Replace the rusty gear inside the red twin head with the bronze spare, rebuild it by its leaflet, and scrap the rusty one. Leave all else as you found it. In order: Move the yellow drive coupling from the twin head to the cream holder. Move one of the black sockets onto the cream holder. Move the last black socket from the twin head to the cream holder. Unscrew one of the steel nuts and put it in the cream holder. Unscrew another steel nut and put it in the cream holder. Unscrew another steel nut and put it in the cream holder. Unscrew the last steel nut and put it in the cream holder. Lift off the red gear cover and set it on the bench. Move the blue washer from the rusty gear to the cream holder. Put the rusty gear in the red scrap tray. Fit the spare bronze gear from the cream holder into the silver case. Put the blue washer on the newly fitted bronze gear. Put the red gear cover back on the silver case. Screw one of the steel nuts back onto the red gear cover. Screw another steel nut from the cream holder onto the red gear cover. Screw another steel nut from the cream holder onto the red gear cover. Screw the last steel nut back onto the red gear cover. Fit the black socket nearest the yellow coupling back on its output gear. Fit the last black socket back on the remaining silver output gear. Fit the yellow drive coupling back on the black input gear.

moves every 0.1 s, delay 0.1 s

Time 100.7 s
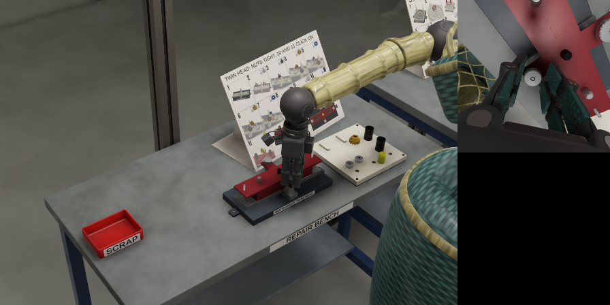C536 R539773597499600501533499594031e643703657

R499500499500550500500
R499500499500550500500e499494499
R500499499500550500500
R500500500500550500500e501494499
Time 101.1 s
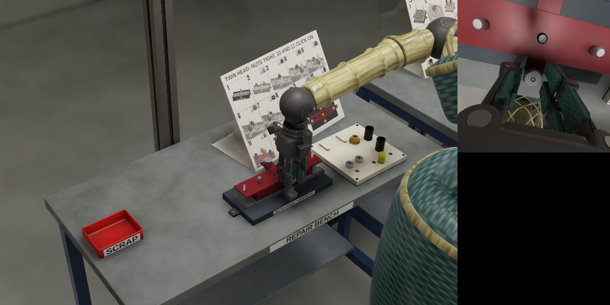C536 R538773597500600501589500545031e642700656

R500500500501550501500e501495499
R500499500501550501500
R500499499500550500500e500494499
R500500499500550500500
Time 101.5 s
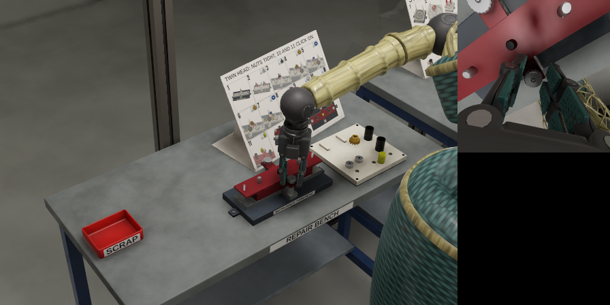C536 R539773597500600501596501471031e643697656

R499500500500550500500e500494499
R500499500500550500500
R500500499500550500500e499493498
R500500499501550501500e500494498
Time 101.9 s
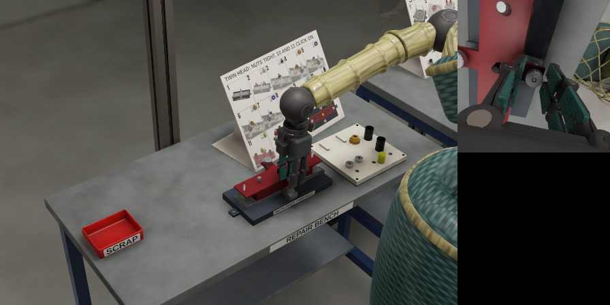C536 R539773597500600501549501413031e642694655

R500500500501550500500
R500499500500550500500e500492498
R499499499500550501500
R500500500500550501500e500493498
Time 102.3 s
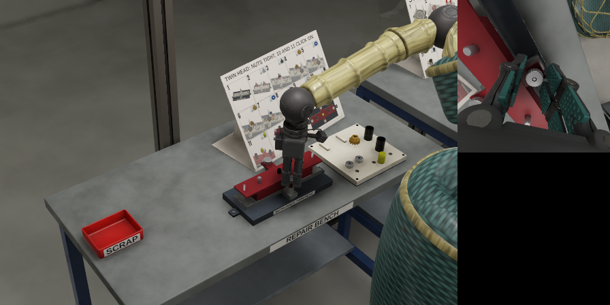C536 R538773597500600501476501403031e642691654

R500500500500550500500e499494498
R500500499500550500500
R499499499500550500500e499491497
R500499499500547500500
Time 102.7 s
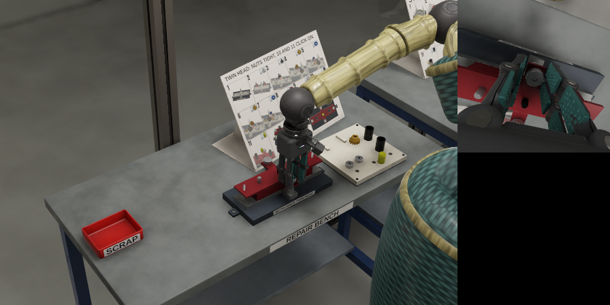C536 R539773597500600501416500446031e642687653

R500500500500529500500
Re500500500
R500499500500501500500
R500500500
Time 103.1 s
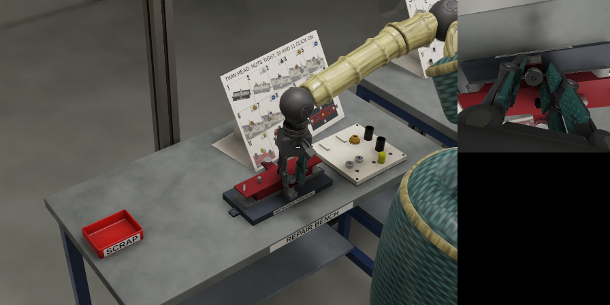C536 R538773597500600501402500479031e641684652

R500500499500500500469
hold
hold
hold
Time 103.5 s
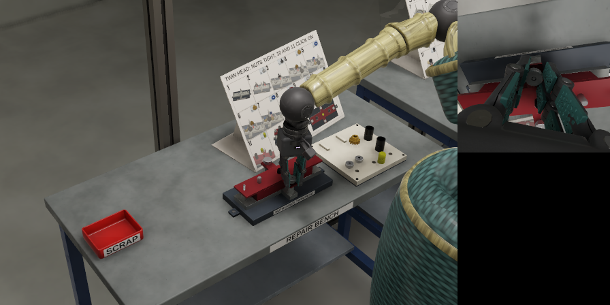C536 R538773597500600501402500479021e641685652

R500500500500496500500
R500500500500479500500e501504502
R500500500500460500500e501508503
R500500500500451500500e501510503
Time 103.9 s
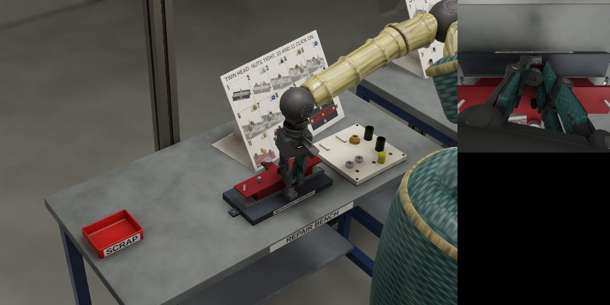C536 R538773597500600501409500458020e641685652

R500500500500450500500e501510503
R501500500500450500500e502509503
R501500501500450499500e501509503
R501500501500450499500
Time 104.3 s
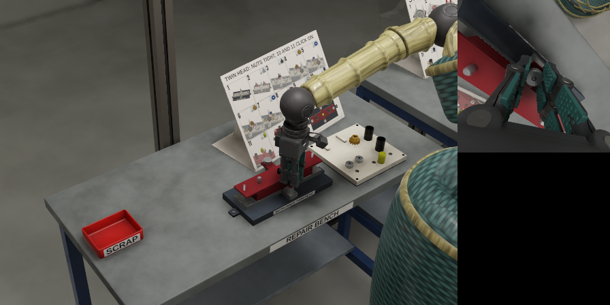C536 R538773597499600501463501407020e642689654

R501500501500450499500e500508502
R501500501500450499500
R501500501500450499500e500508502
R501500501500450499500e501510503
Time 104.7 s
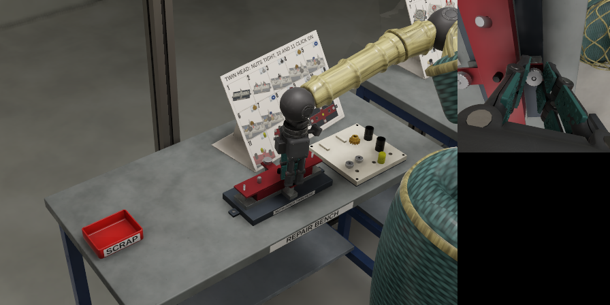C536 R538773597499600501538501407020e642693654

R501500501500450499500
R501500501500450499500e501507502
R501500501500450499500
R501500501500450499500e500508502
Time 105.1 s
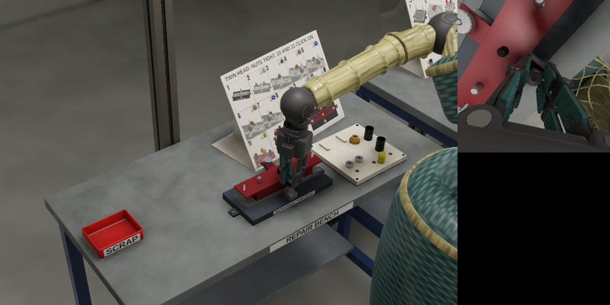C536 R538773597499600501591501459020e643696655

R501500501500450499500
R501500501500450499500e499507501
R501500501501450499500e500509502
R500500501501450499500
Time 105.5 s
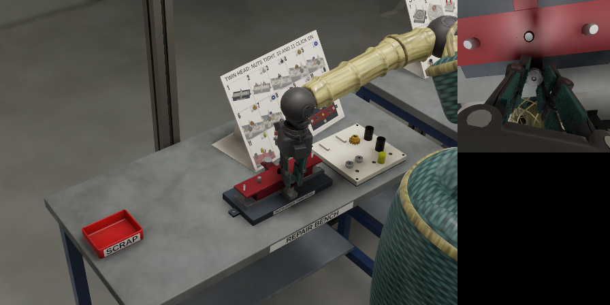C536 R538773596499600500594501533020e643699656

R500501501501450499500e498505501
R500501501501450499500
R500501501501450499500e498507501
R500501501501450499500
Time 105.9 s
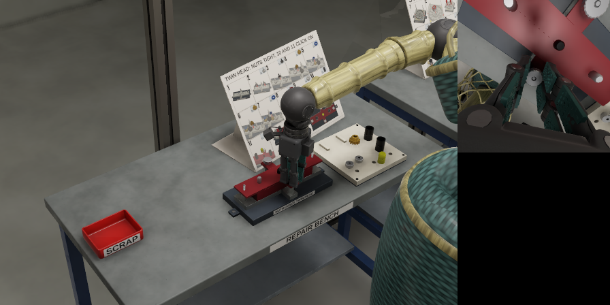C536 R538773597499600500546500589020e643702657

R500501501501451499500e498506501
R500501501501467499500
R500501501500487499500
hold
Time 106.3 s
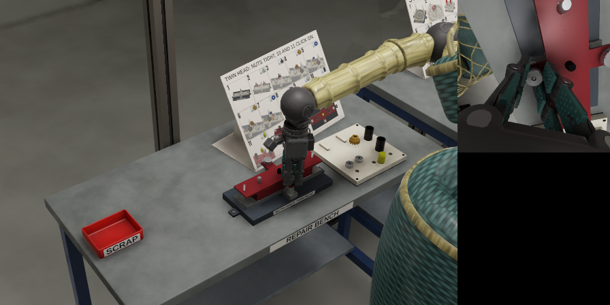C536 R538773597499600500490499599020e643704657

hold
R500501501501501499510
hold
hold
